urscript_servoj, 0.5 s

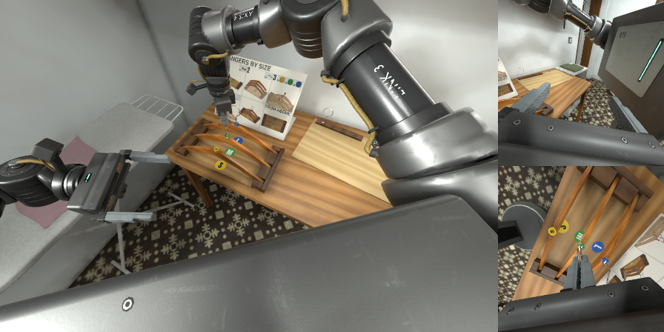R joints 110 -5 -124 67 -64 31 -110, 601 -32 210, 0 0 -100, 100 8 0, 3. L joints 35 63 -31 142 -35 31 -107, 299 131 347, -20 -97 -12, -98 21 -6, 110. Torso joints 782. Base. Camera 118 -15 644, 52 -12 -84, -22 -97 0
servoj([1.9118, -0.0932, -2.1589, 1.1732, -1.1161, 0.5454, -1.9261]) # right
rq_move(248) # right
servoj([0.6103, 1.0965, -0.5386, 2.4837, -0.6116, 0.5469, -1.8695]) # left
rq_move(0) # left
set_torso([0.782])
set_base([0.000, 0.000, 0.0000])

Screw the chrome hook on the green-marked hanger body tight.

servoj([1.8543, -0.0751, -2.0362, 1.1214, -1.2506, 0.4642, -1.2915]) # right
rq_move(255) # right
servoj([0.6078, 1.0967, -0.5397, 2.4835, -0.6118, 0.5465, -1.8734]) # left
set_torso([0.783])
set_base([0.000, 0.000, -0.0002])
